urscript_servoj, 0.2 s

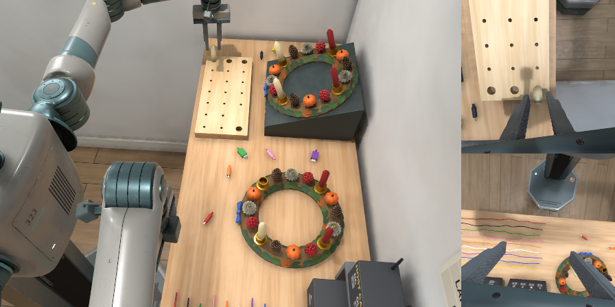R joints 114 30 -73 119 -56 104 -84, 412 -101 378, 0 0 -100, 0 100 0, 128. L joints 94 99 -95 77 -90 89 -102, 337 827 98, 0 0 -100, -98 -19 0, 33. Torso joints 736. Base. Camera 578 -341 1091, -9 57 -82, 99 14 -1
servoj([1.9960, 0.5248, -1.2666, 2.0754, -0.9819, 1.8115, -1.4601]) # right
rq_move(0) # right
servoj([1.6393, 1.7261, -1.6568, 1.3356, -1.5760, 1.5515, -1.7724]) # left
rq_move(189) # left
set_torso([0.736])
set_base([0.000, 0.000, 0.0000])

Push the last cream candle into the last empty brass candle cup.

servoj([1.6071, 1.7249, -1.7016, 1.3359, -1.5528, 1.4744, -1.7719]) # left
set_base([0.000, 0.000, 0.0003])
